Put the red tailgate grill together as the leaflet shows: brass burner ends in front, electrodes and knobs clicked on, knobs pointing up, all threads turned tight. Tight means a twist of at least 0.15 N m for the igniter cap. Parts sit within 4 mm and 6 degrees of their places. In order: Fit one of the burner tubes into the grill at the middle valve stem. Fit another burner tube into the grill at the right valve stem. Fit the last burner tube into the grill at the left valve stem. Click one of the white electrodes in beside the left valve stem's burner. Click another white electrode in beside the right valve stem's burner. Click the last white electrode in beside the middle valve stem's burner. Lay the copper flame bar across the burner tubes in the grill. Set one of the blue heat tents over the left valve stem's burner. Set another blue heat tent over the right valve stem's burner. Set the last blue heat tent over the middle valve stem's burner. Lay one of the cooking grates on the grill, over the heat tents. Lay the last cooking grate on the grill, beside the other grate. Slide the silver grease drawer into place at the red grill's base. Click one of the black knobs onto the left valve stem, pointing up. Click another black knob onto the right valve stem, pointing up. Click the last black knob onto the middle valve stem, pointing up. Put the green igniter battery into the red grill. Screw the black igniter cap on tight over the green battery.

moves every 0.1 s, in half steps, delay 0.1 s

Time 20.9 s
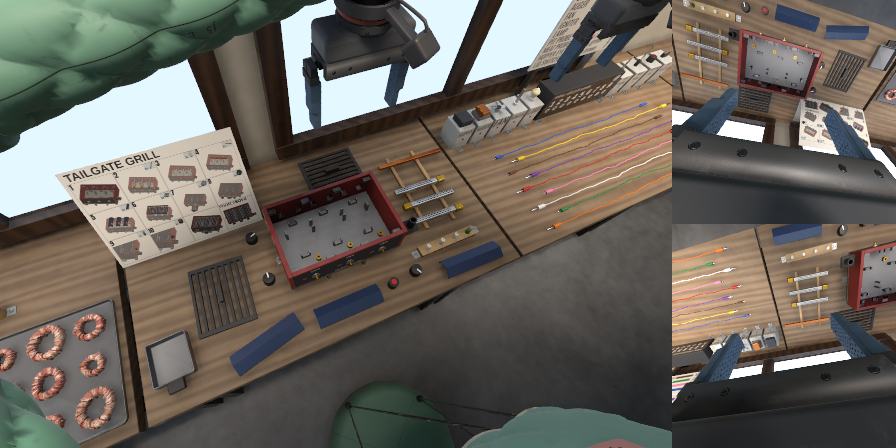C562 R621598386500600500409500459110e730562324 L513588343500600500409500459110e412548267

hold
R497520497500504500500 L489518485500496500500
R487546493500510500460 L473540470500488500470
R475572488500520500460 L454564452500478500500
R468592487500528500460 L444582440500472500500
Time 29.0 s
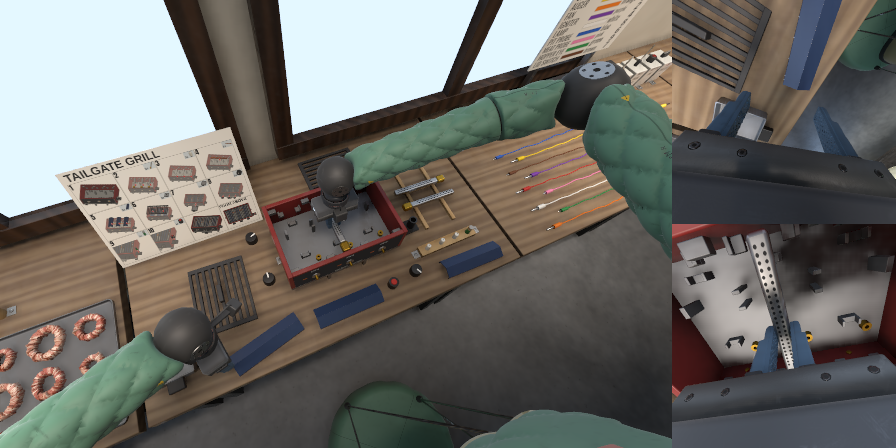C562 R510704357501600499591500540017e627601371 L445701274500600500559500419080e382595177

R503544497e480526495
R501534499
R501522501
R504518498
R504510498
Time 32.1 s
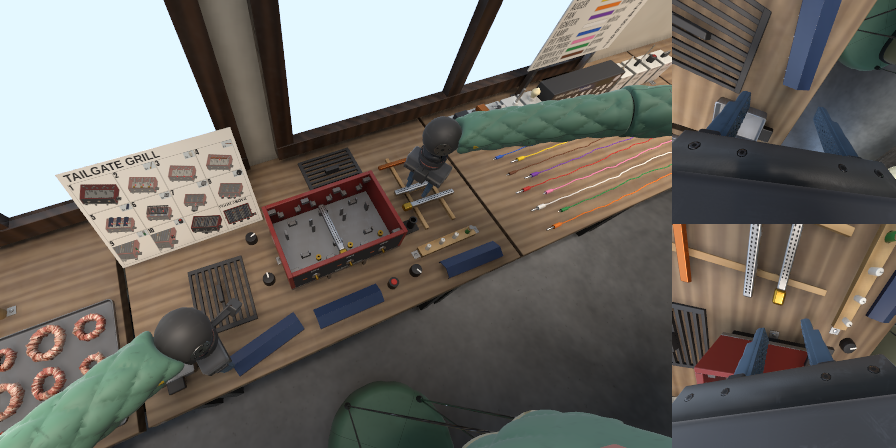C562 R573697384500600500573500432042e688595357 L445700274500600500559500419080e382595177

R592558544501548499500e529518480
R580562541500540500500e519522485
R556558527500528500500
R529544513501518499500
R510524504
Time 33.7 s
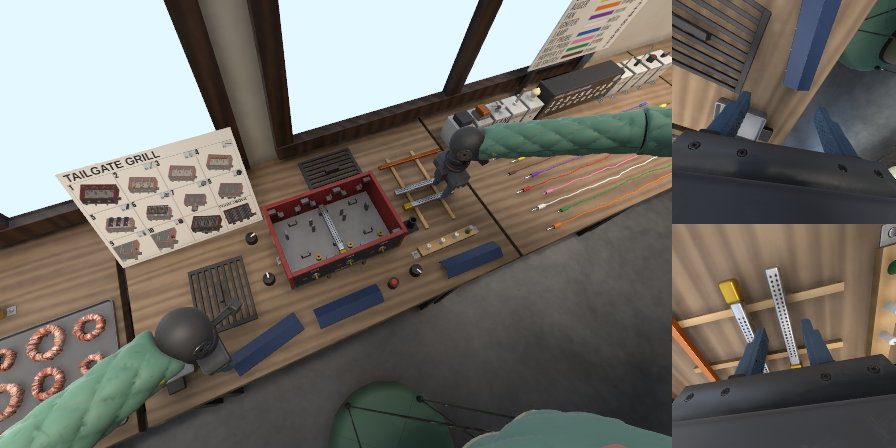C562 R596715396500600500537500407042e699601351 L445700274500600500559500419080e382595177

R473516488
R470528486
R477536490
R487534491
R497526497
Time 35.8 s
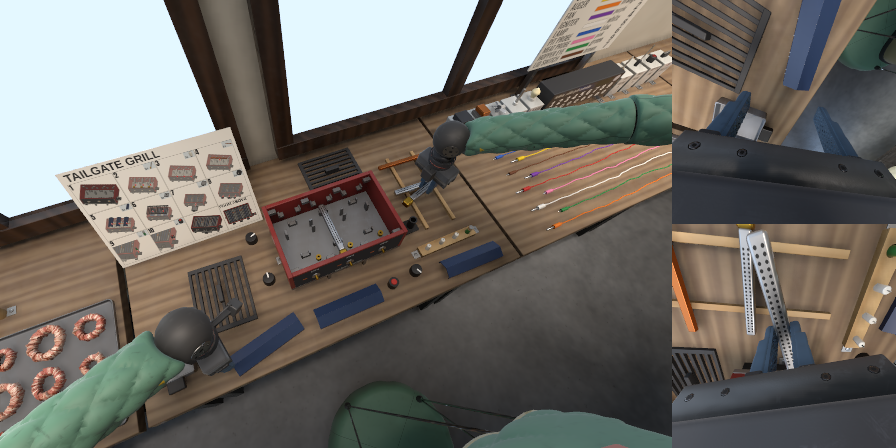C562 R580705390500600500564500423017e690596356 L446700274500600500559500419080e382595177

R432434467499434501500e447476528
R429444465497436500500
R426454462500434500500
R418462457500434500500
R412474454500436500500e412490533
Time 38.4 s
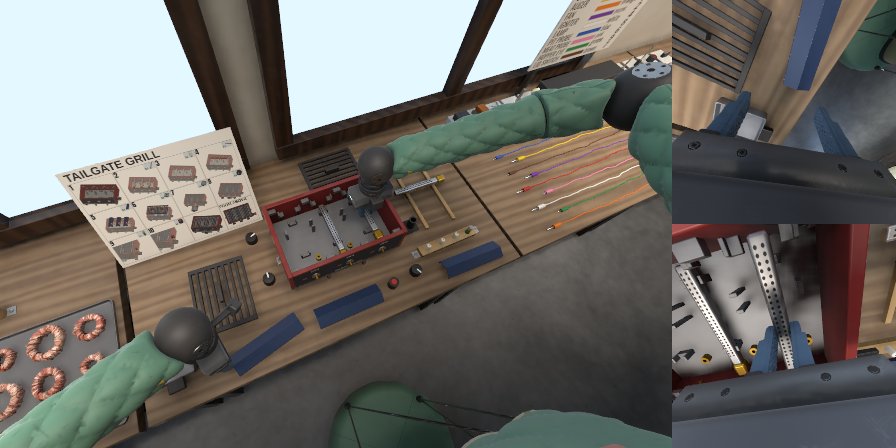C562 R533706367500600500592500540017e649600369 L445701274500600500559500419080e382595177

R504532498
R503522500
R503516500
R503510497
hold
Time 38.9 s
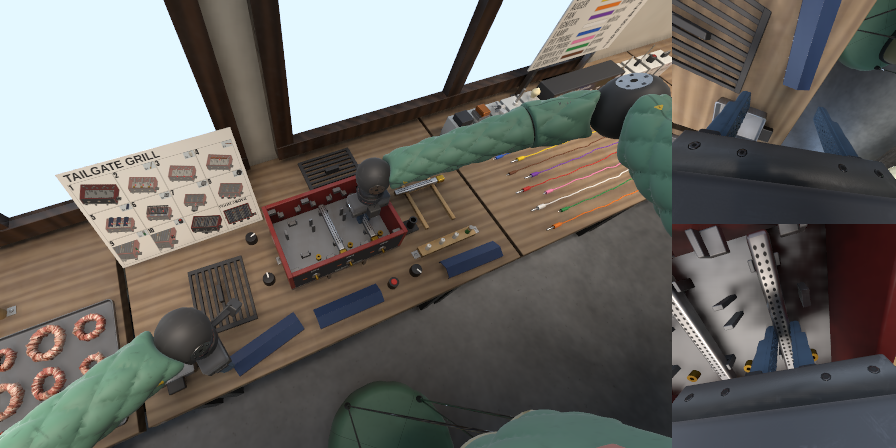C562 R533715368500600500592500540017e647605369 L445700274500600500559500419080e382595177

hold
hold
R504500498500500500511
hold
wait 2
R501494499
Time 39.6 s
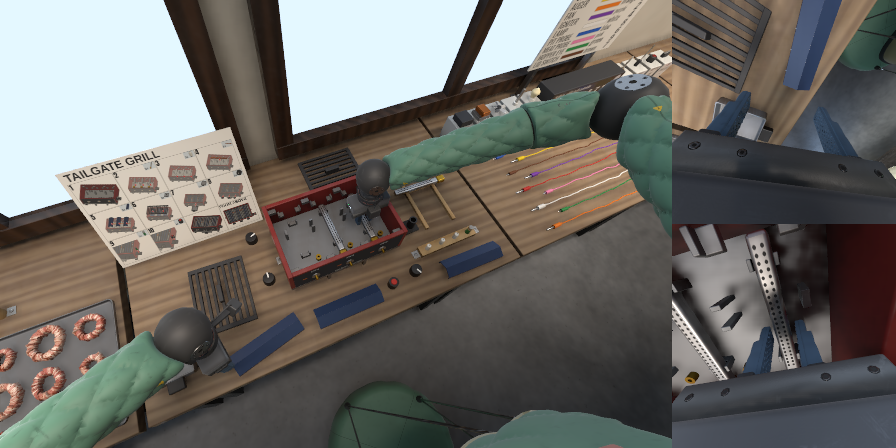C562 R533716368500600500592500540028e647605369 L445701274500600500559500419080e382595177

R501472499
R501448499
R503426500
R506416500500498500514e506456505
R514414505500490500500
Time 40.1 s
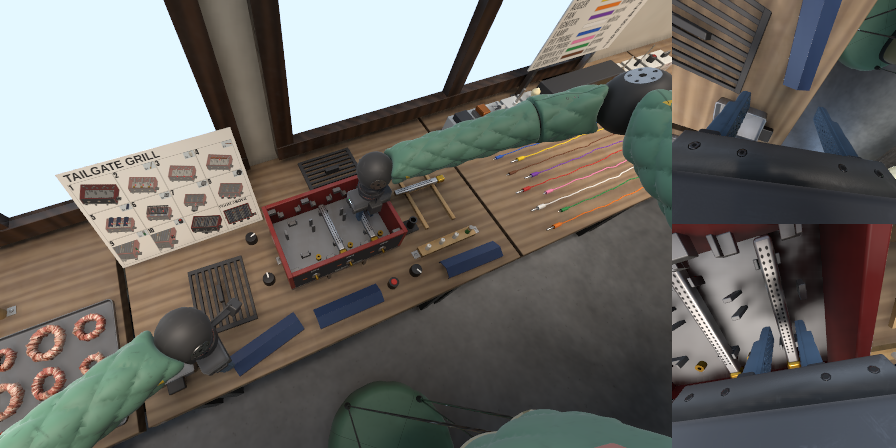C562 R533709367500600500592500540028e649601369 L445700274500600500559500419080e382595177

R528420517500480500500
R552442537500462500500
R573468554499446499500
R579494559499438499500e552484488
R575512558499434501500e541494488
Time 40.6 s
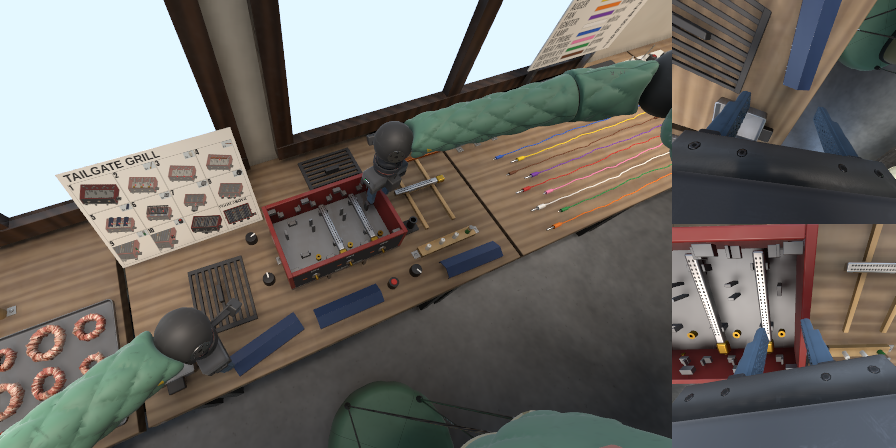C562 R542690375500600500578500563042e661590368 L445701274500600500559500419080e382595177

R564524551500434500500e531504490
R561528548500434500500e528508490
R560536547500432500500e521512492
R557540547500434500500e517512494
R558544546500434500500e510516495
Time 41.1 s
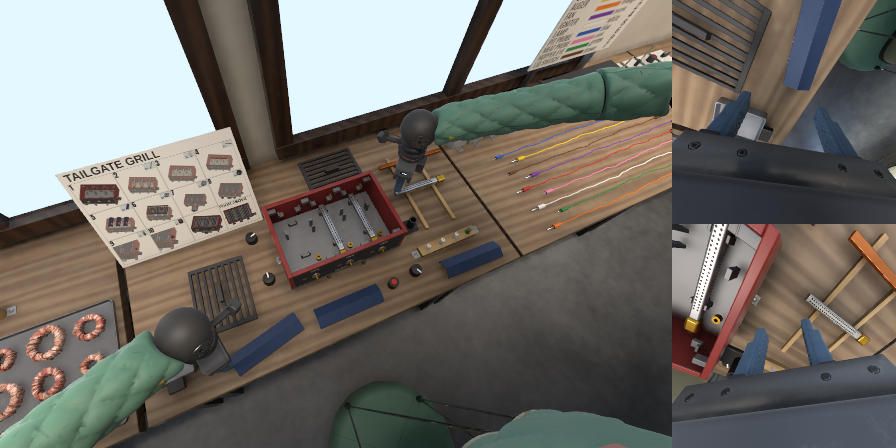C562 R559697389500600500528500596042e672589365 L445700274500600500559500419080e382595177

R559548549501436501500
R560556550501440501500
R556558546500448500500
R542546534500464500500
R529536521501478501500
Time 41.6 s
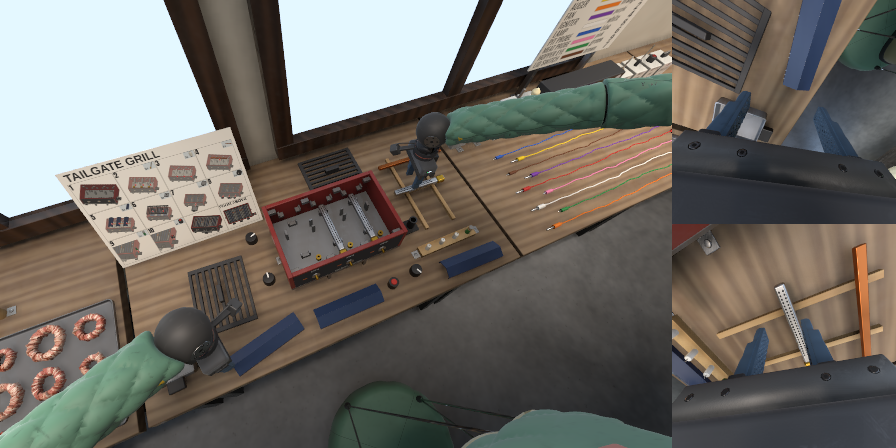C562 R573710402500600499474501596042e677593362 L445700274500600500559500419080e382595177

R515518511501490501500
hold
hold
hold
hold
hold
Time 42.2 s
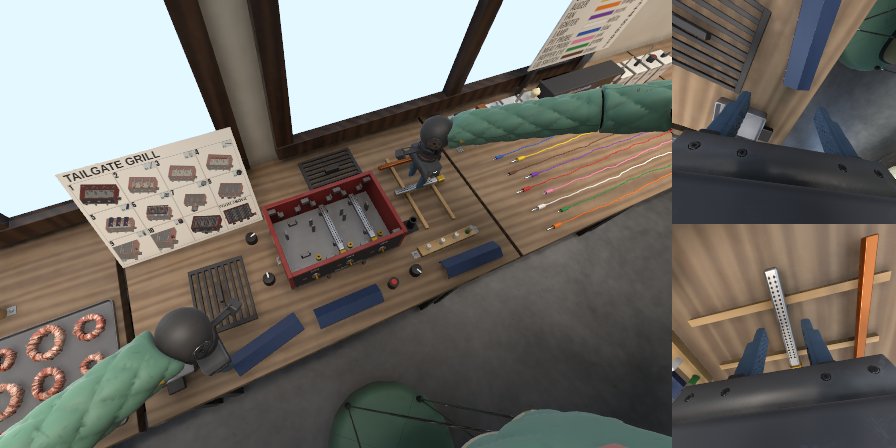C562 R577716405500600500464500593042e678596362 L445700274500600500559500419080e382595177

R519506503
R533516509500498500500
R536528508
R527534506e486518503
R517532502
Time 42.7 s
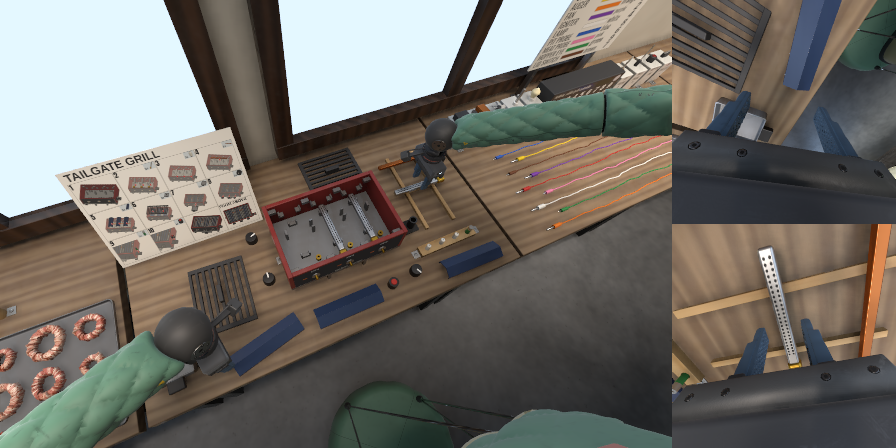C562 R582719407500600500463500593042e680597361 L445700274500600500559500419080e382595177

R507524501
R501520499
R500514497501500499460
R501506499501500499460
R501500499500500500460
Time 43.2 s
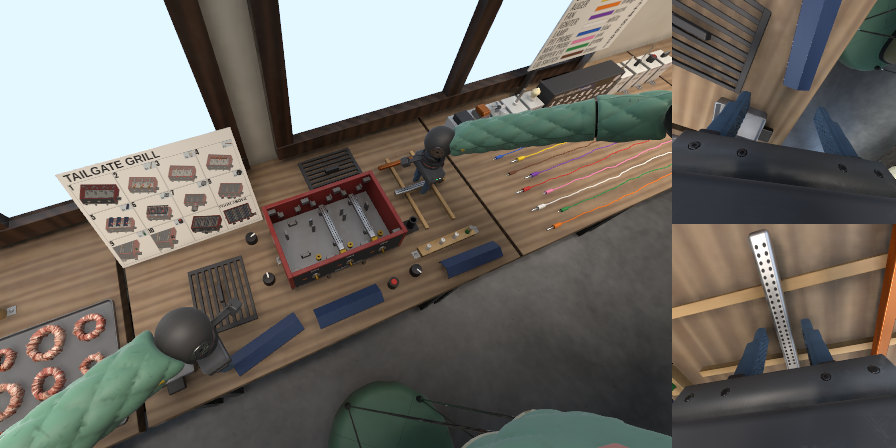C562 R584727407500600500463500593041e679600361 L445700274500600500559500419080e382595177

R503498500500500500470
hold
hold
R501494499
R501472499500504500500
R498444496501508501500
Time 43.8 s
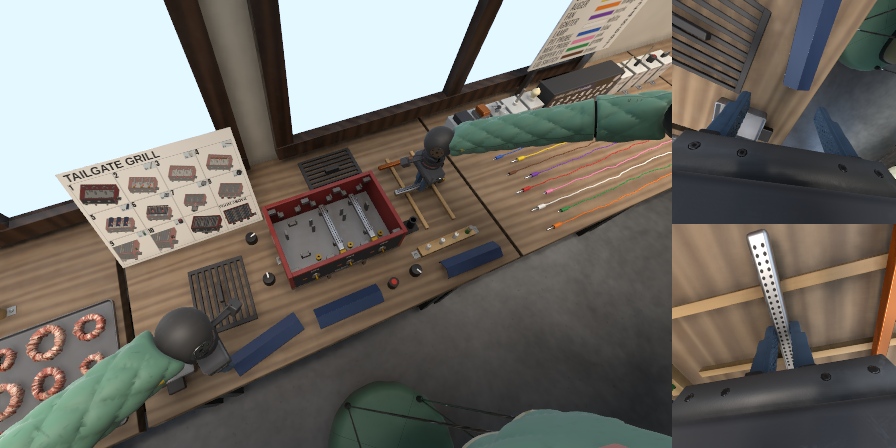C562 R584726407501600500463500593017e678600361 L445700274500600500559500419080e382595177

R488416489501518501500
R475398477500530500500e502460504
R458394466497542500500e489462509
R440400456497552500500e476464514
R426414448500558500500
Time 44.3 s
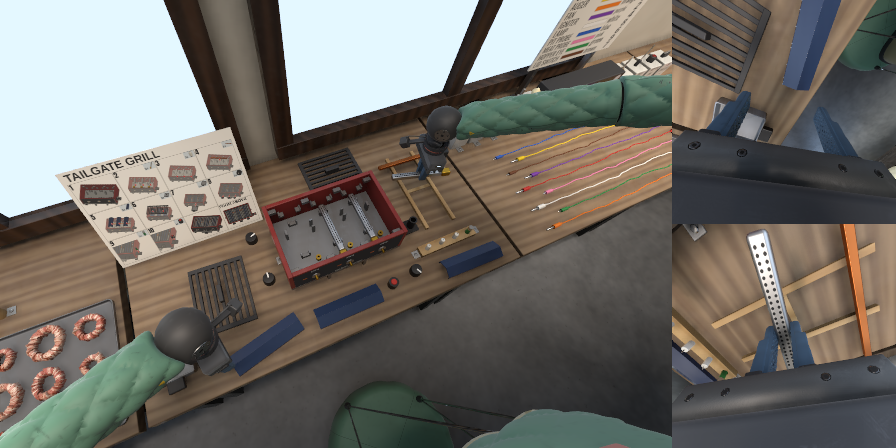C562 R577704402500600500489500599017e682591360 L446700274500600500559500419080e382595177

R417426445500560500500
R411438440499564499500
R407446436499566499500
R407456439500566500500e420494527
R403462437501566501500e412492528
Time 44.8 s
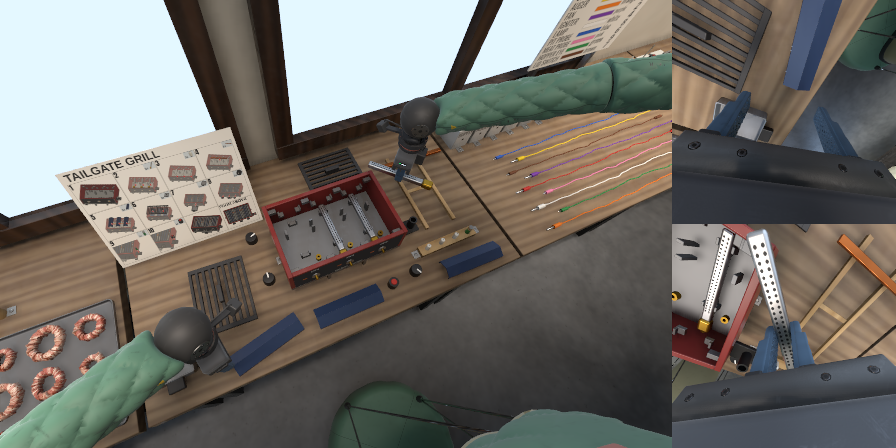C562 R556688389501600500539500592017e672586365 L445701274500600500559500419080e382595177

R398468436500564500500
R401476436500558500500
R398482436500554500500
R400490438500546500500e395512517
R398496439499536501500e390512513
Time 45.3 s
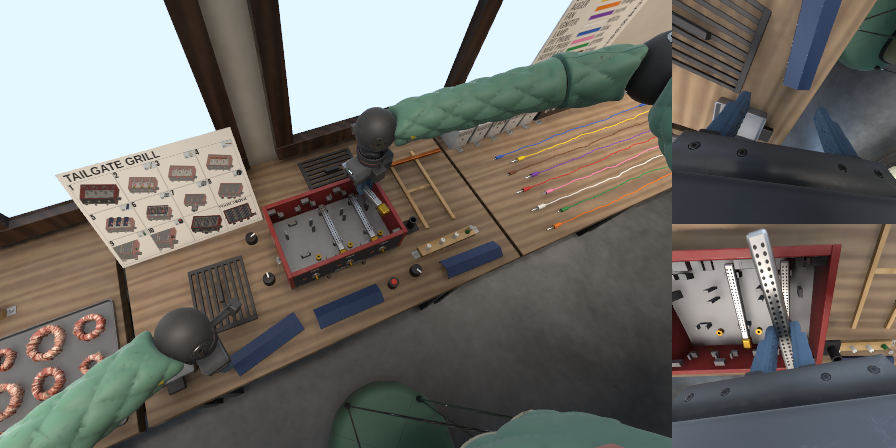C562 R526681371501600500584499554017e649585371 L445701274500600500559500419080e382595177

R398500439500524503500
R397506438501512501500
R398514439
R403524440
R413534447e392534487
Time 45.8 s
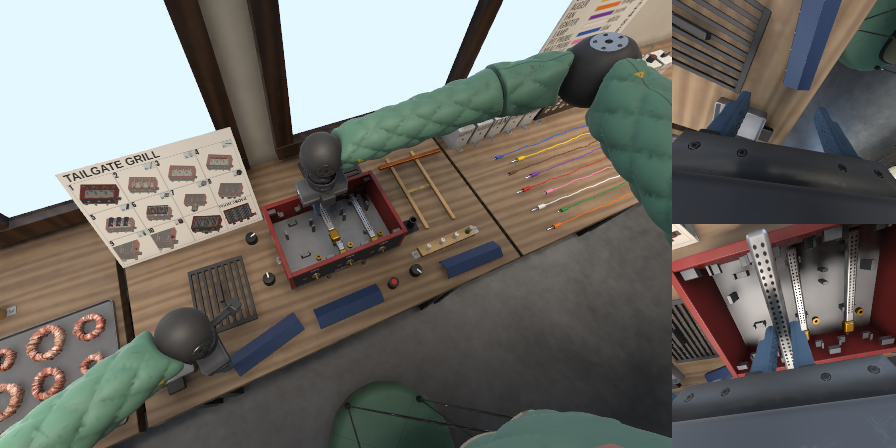C562 R499683355501600500592500540017e621589372 L445701274500600500559500419080e382595177

R437538459
R466534474
R488522489
hold
hold
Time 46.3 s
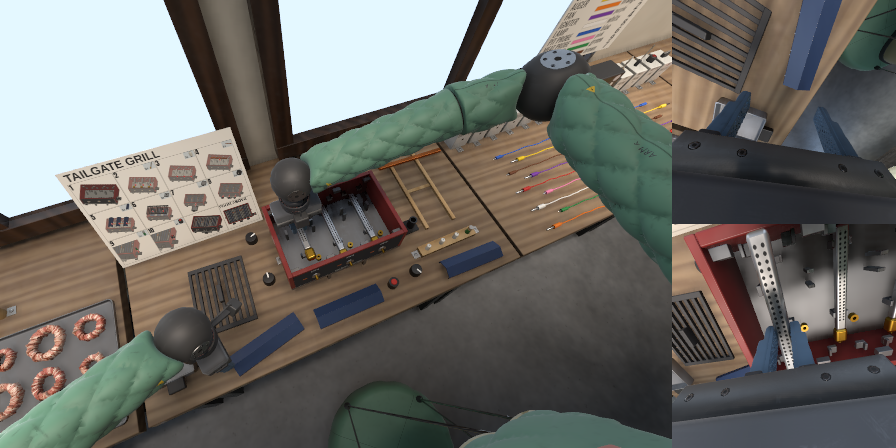C562 R486692347500600500591500540017e605595370 L445701274500600500559500419080e382595177

hold
R503516497
R503538497499500499500
R503554497
R503556497
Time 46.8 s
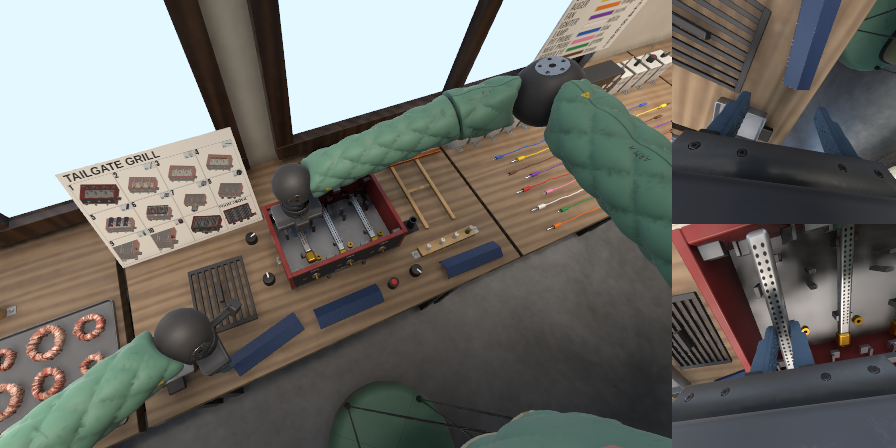C562 R487697347501600499591500540017e604598370 L445701274500600500559500419080e382595177

R504560498
R506554500
R504546498e481530491
R503530500
R501522499
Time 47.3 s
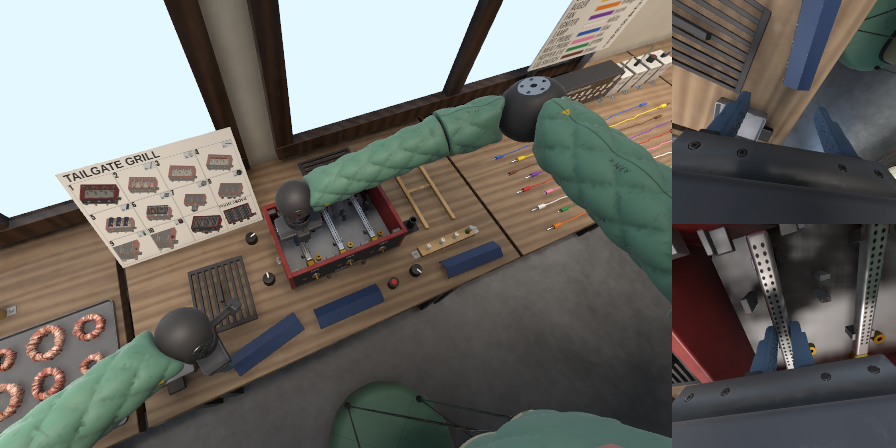C562 R487711347501600499591500540017e602607368 L445700274500600500559500419080e382595177

R503518497
R503510497
hold
hold
hold
R503498497500500500511
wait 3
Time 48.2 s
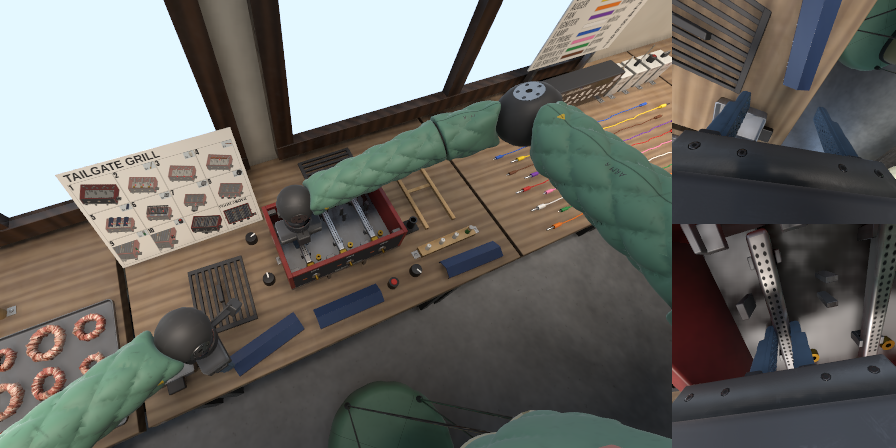C562 R487715347501600499591500540017e601609367 L445701274500600500559500419080e382595177

hold
hold
hold
R503496500
R503492500
R503470500
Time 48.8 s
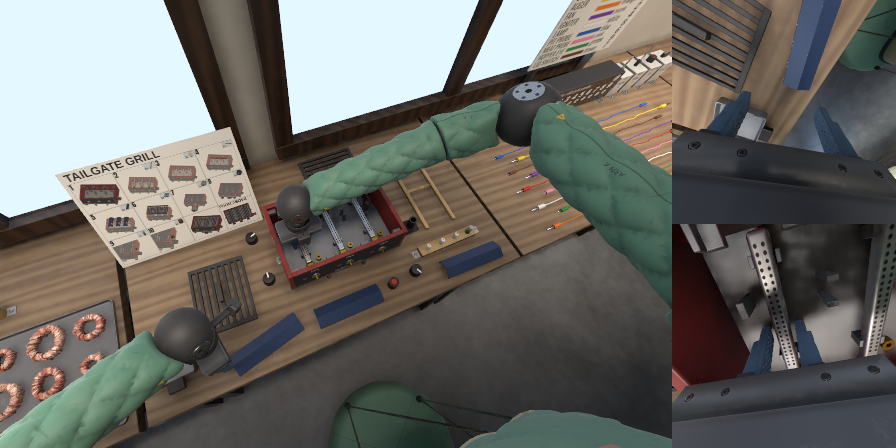C562 R487715347501600499591500541028e601609367 L445700274500600500559500419080e382595177

R503444500
R503420500
R508412497
R537422493e530458512
R572440487e556460513
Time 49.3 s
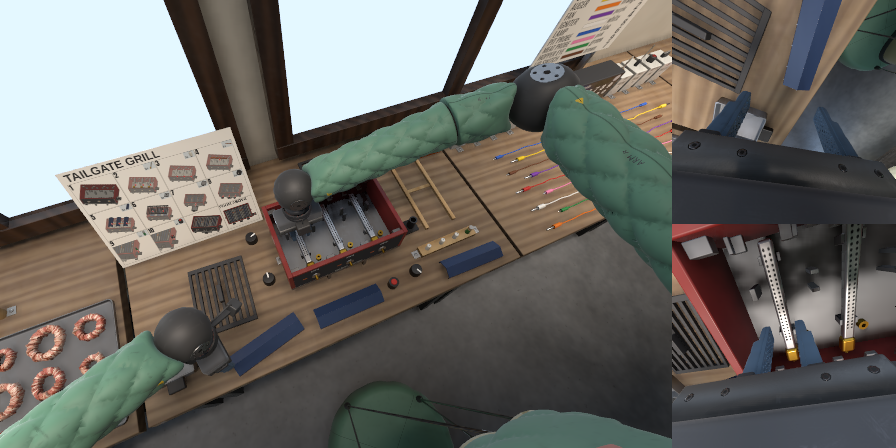C562 R488699347500600499591500541028e604601369 L445700274500600500559500419080e382595177

R603458486
R618470484500500500508
R627482486
R628484488e609484500
R625490488e606488494
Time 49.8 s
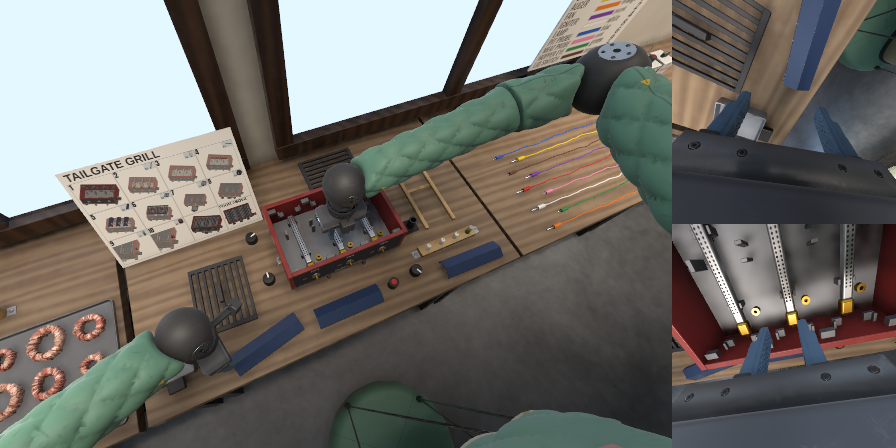C562 R513690344500600500591500540034e629593372 L445700274500600500559500419080e382595177

R628496490500502500500e613494487
R629504493e615498481
R627508498e612496476
R629516502e615498470
R625522506
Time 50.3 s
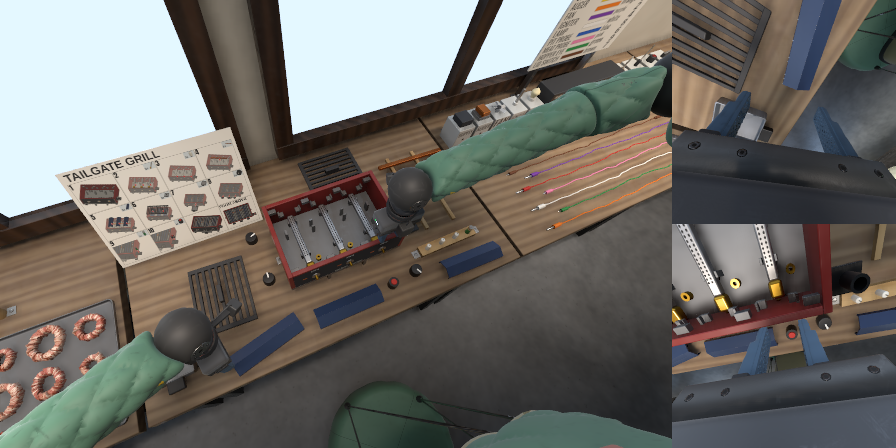C562 R549691342499600500592500540036e661590368 L445700274500600500559500419080e382595177

R619536512
R615548517e593514458
R600562521e571516465
R579568524e547522473
R552564521e525524485
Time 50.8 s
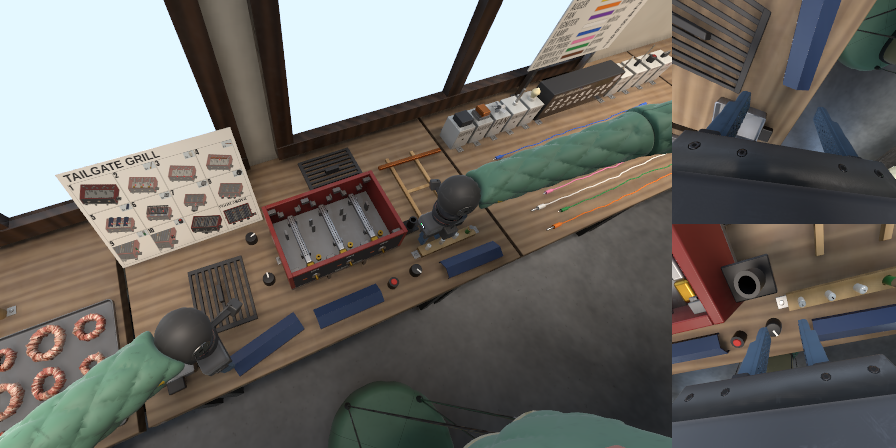C562 R577703347500600500592500540036e689592357 L445700274500600500559500419080e382595177

R527550512e500520497
R509530505
R504516501
hold
hold
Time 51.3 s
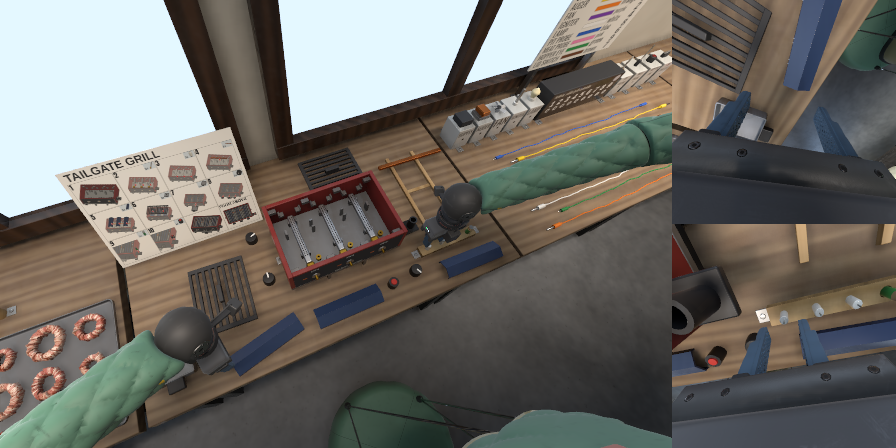C562 R583714349500600500592500540036e693596355 L445701274500600500559500419080e382595177

hold
R501498499
hold
hold
R501518499
R500538500
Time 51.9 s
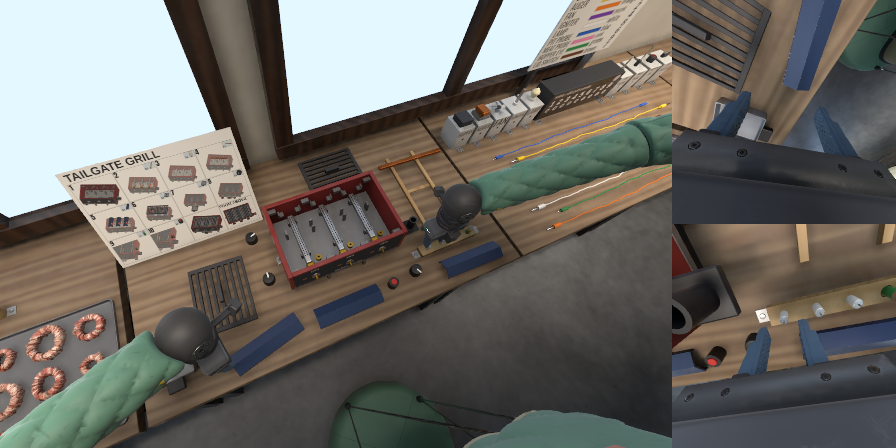C562 R582714349500600500592500540036e692596355 L445700274500600500559500419080e382595177

R503546500
R503538500
R503528500
R501520499500500500464e482510508
R503510497e485502508
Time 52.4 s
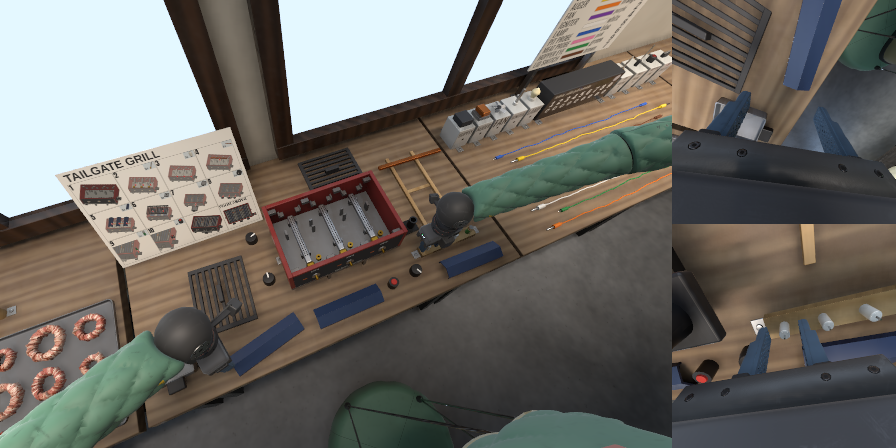C562 R582724350500600500592500540036e690602356 L445700274500600500559500419080e382595177

hold
hold
hold
hold
R501494499
R494474495500498500500
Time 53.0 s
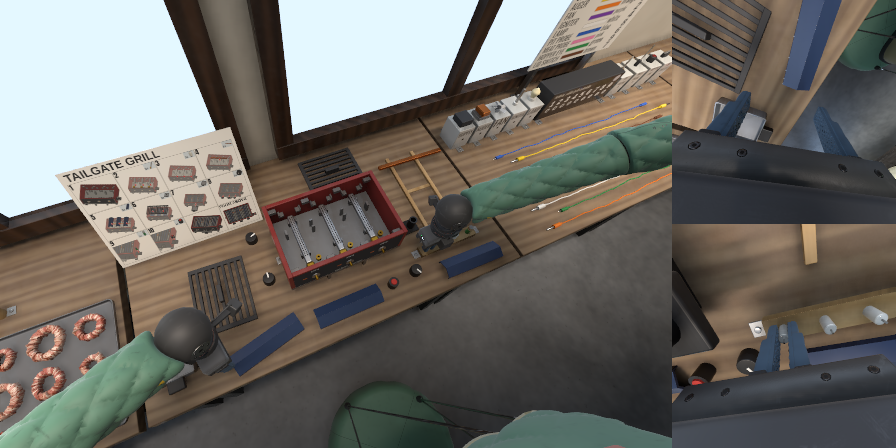C562 R582725350500600500592500540012e689602356 L445700274500600500559500419080e382595177

R484450488500492500500
R458430472501478501500
R436424460500466500500e443470532
R413420455500454500500e414466543
R406424460500446500500e406466543
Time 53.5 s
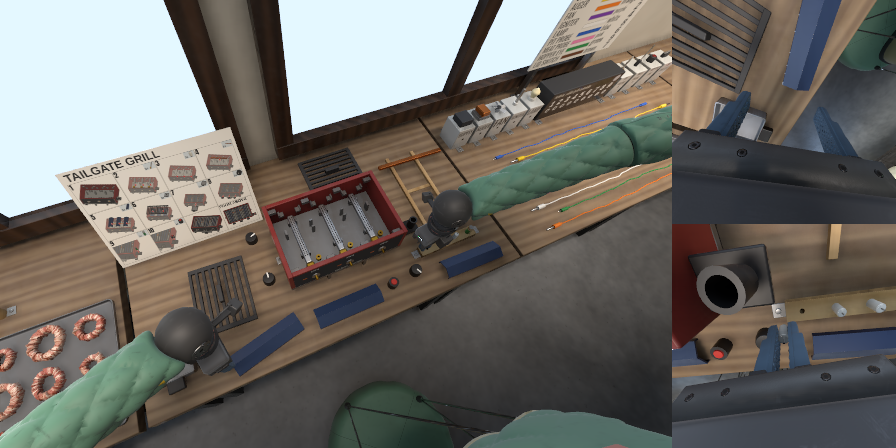C562 R576714346500600500587500550012e684597359 L446700274500600500559500419080e382595177

R402430464500438500500e393462543
R401434469499434499500
R394436473500430500500
R393442477499430501500e377466528
R393452486499432501500e379464522
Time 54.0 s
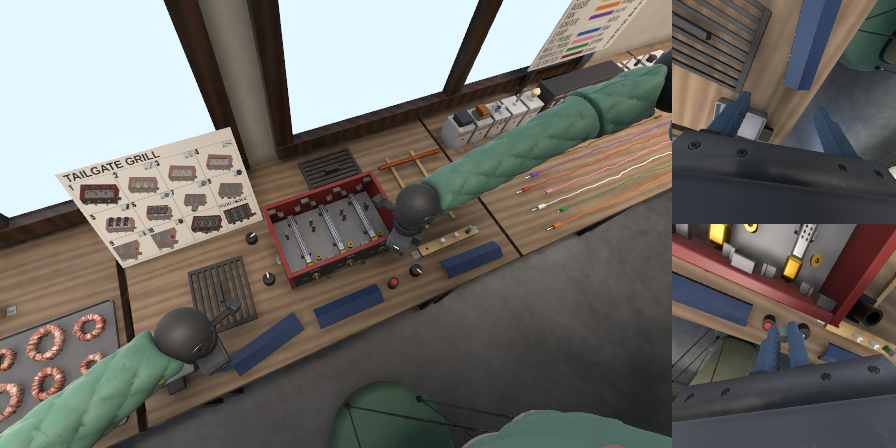C562 R547694336501600500543499590012e657586369 L445701274500600500559500419080e382595177

R385454492499430501500e373468517
R380464498500434500500e373476511
R381478505500440500500
R380496515500446503500
R392516520500456503500
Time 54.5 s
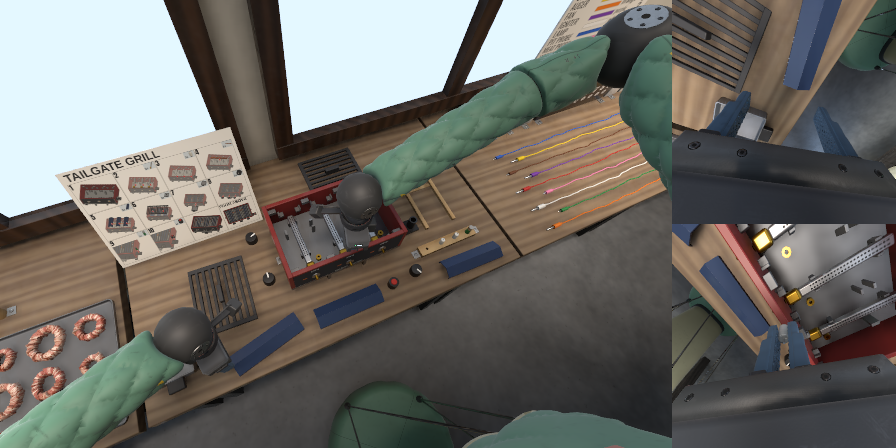C562 R517685334501600500484500599012e625578373 L445700274500600500559500419080e382594177

R424544517501470501500
R465568509501484501500e444550492
R492580503e463554493
R504578501e476552494
R504564498
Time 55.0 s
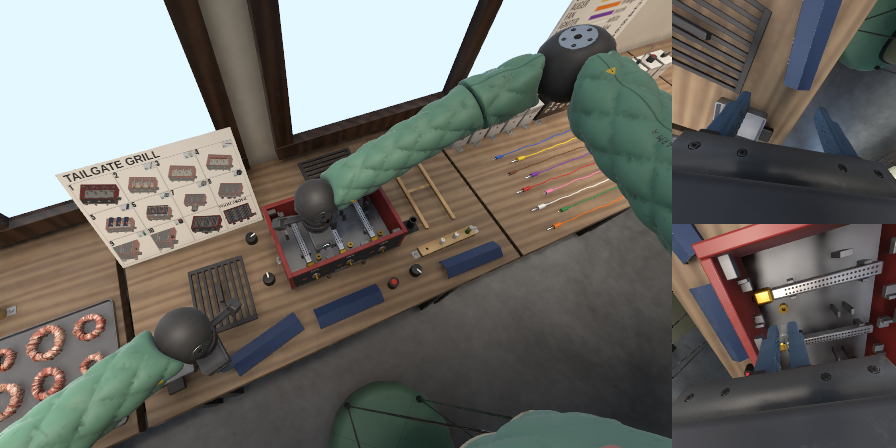C562 R499698338501600500460500592012e608587371 L445701274500600500559500419080e382595177

R504550498
R504532498
R503518500500498500500
hold
hold
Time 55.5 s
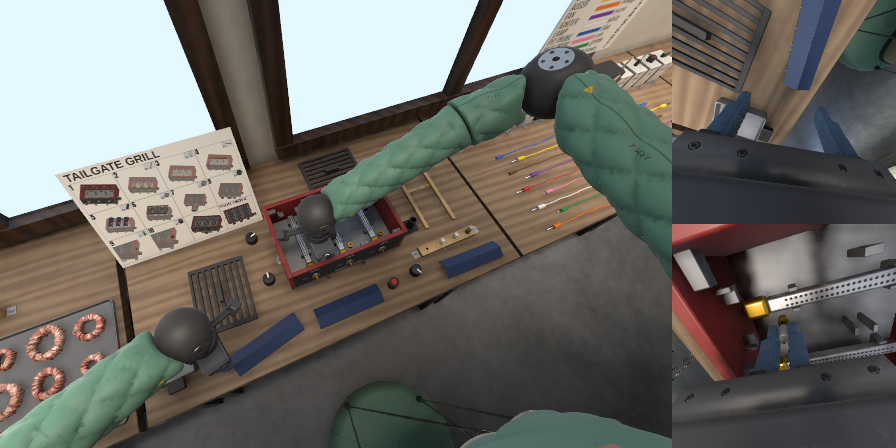C562 R499710338500600500460500592012e606595370 L445700274500600500559500419080e382595177

hold
hold
hold
R504496498
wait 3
R503502497
R503508497
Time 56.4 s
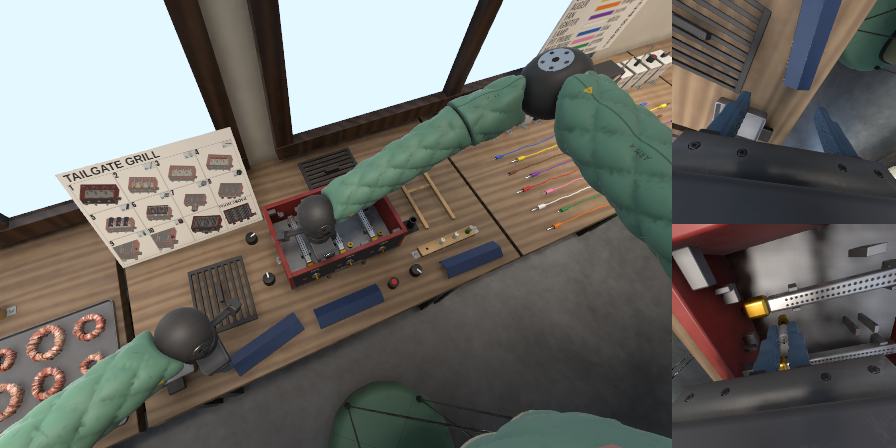C562 R499710338500600500460500592012e606595370 L445700274500600500559500419080e382595177

R503510497
R503508497
R503504497
hold
hold
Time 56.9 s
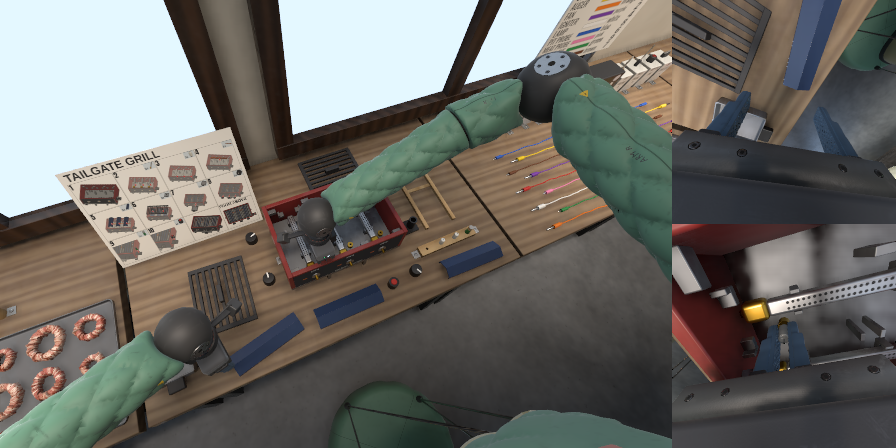C562 R499713337500600500460500592012e605596370 L445700274500600500559500419080e382595177

R504502498
R504508498
R503514500
R501516499
R503514497
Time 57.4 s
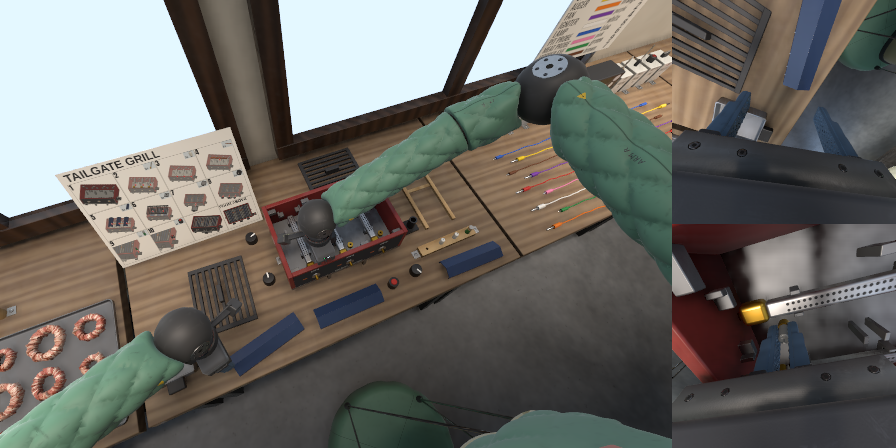C562 R499715337501600500460500592012e605597370 L445700274500600500559500419080e382595177

R503512497
R503502497
R503494497
R503492497
hold
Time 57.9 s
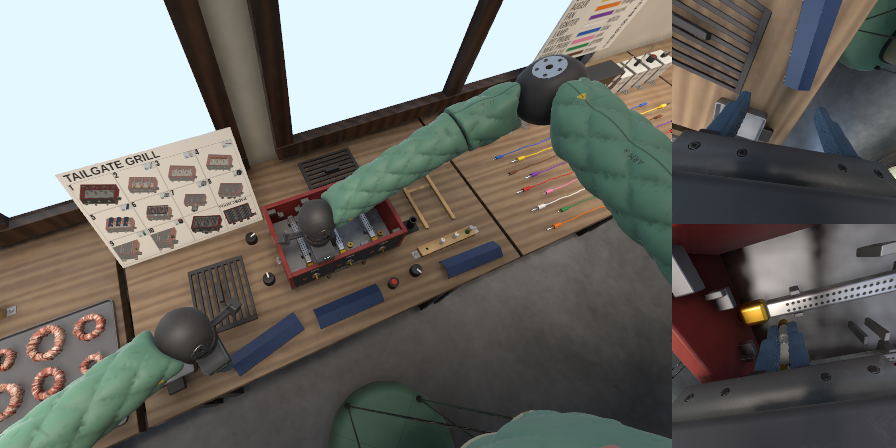C562 R499715337501600500460500592012e605598370 L445701274500600500559500419080e382595177

hold
R503494497
R503496497500500500510
R503498497
hold
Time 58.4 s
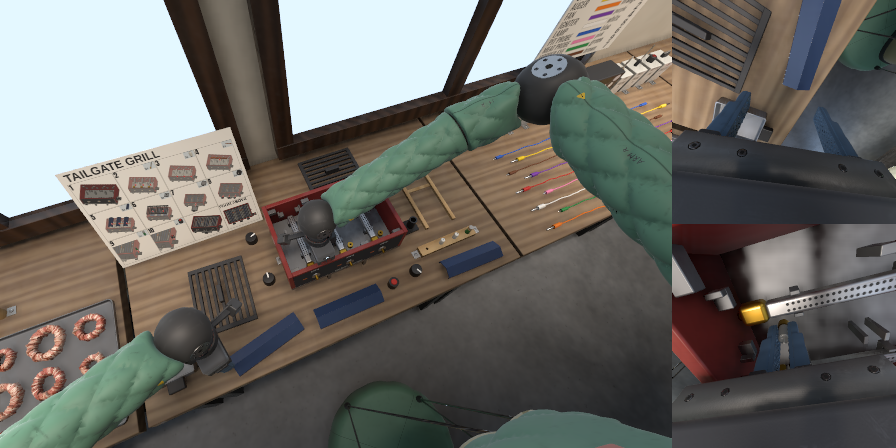C562 R499715337500600500460500592012e605598370 L445700274500600500559500419080e382595177

hold
R503494500
R503472500
R503444500
R503422500e506456505
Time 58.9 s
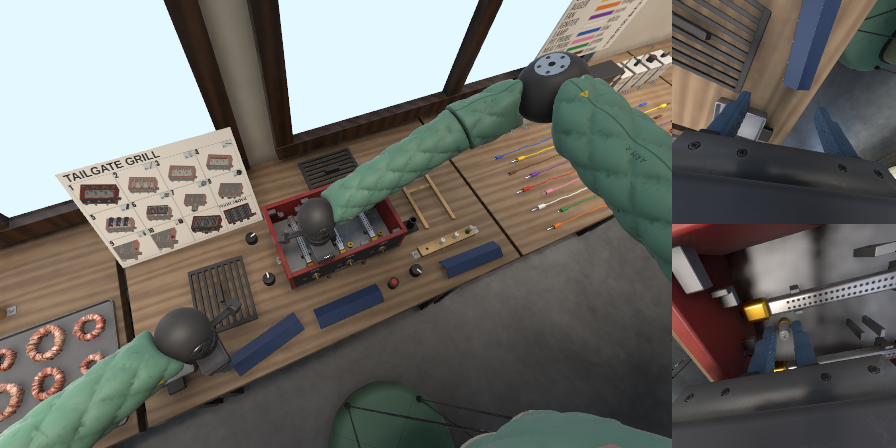C562 R499713337501600500460500592022e606597370 L445701274500600500559500419080e382595177

R508414500e509450505
R531416502e531450507
R561430502e556460508
R592452506e582468508
R614468510499500499515e599474504
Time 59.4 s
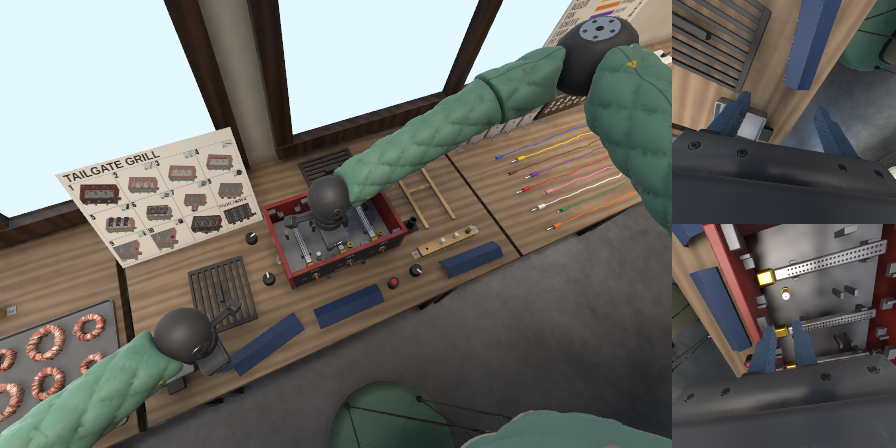C562 R507692338500600500460500592022e615583372 L445700274500600500559500419080e382594177

R628478515e615484500
R628486515e614486494
R627498513500500500500e614490488
R627500516
R627508519
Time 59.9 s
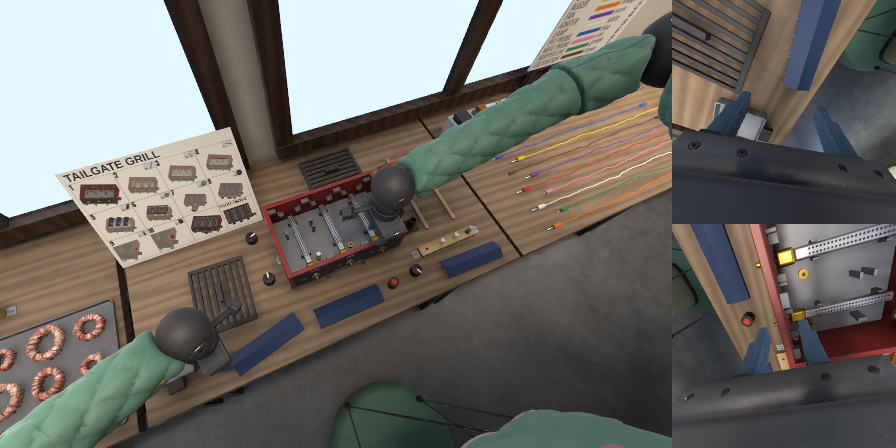C562 R540688342500600500460500592037e646577371 L445700274500600500559500419080e382595177

R625516520500500500500e618504470
R623524520e610504466
R623532523e614520459
R617544524e614548450 Le499504510
R616552525e605552448
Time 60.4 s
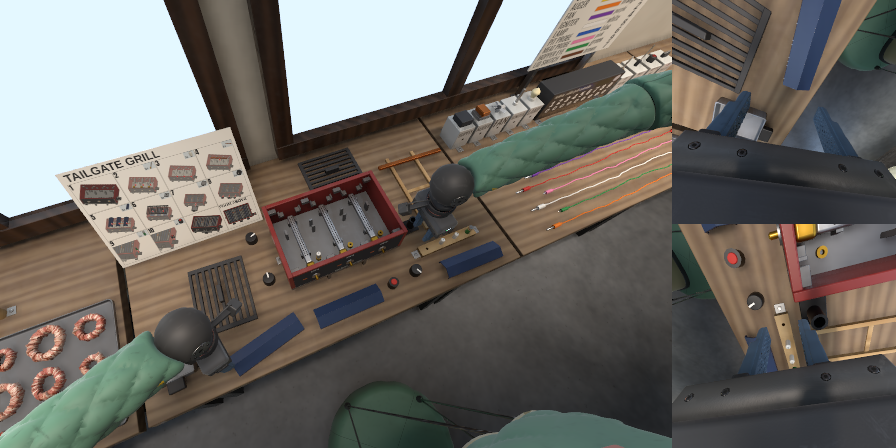C562 R568693347499600500460500592037e679578362 L445700274500600500559500419080e382595177

R600562524
R583566522e561550461
R557558517e540548471
R534546510e514532488
R513528504e492516503
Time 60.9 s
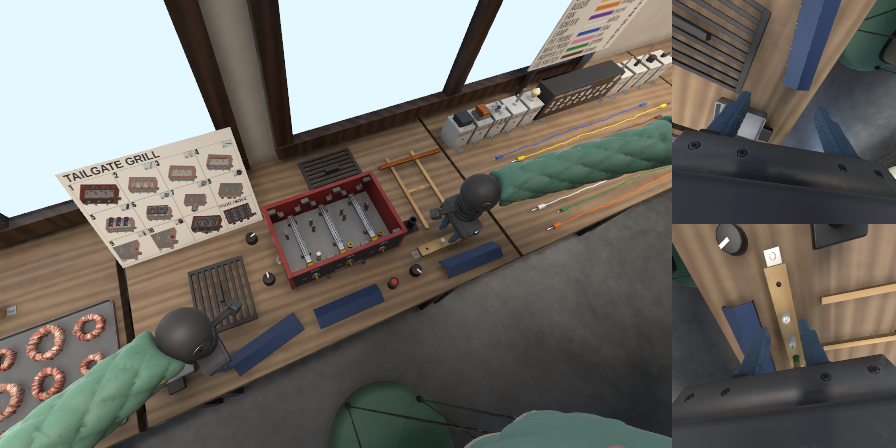C562 R593710354500600500460500592037e702591350 L446700274500600500559500419080e382595177

R506516500e488506508
R501506499e492504506
Re492502506
hold
hold
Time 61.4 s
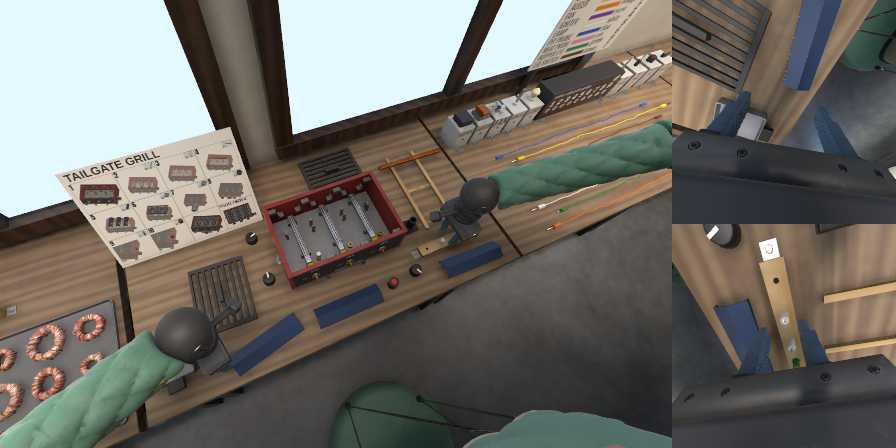C562 R594714354500600500460500592037e702593349 L445701274500600500559500419080e382595177

hold
hold
hold
R499498499
hold
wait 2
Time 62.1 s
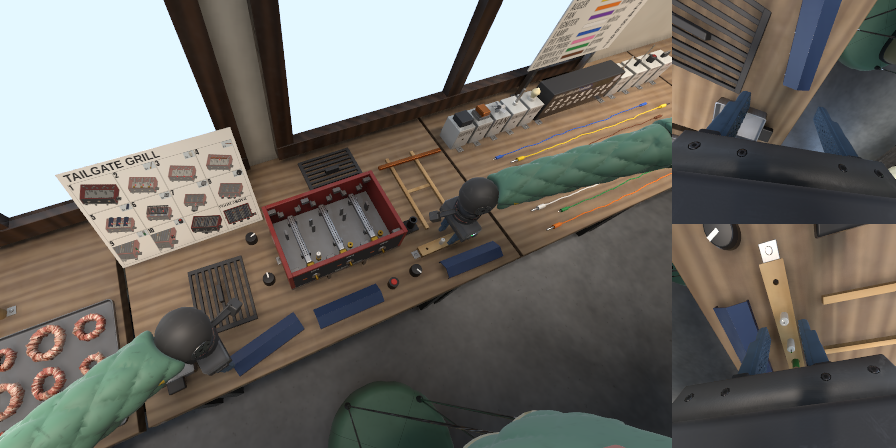C562 R594714354500600500460500592037e701593350 L445700274500600500559500419080e382595177

R501520499
R501540499
R503544500
R503534500
R501526499
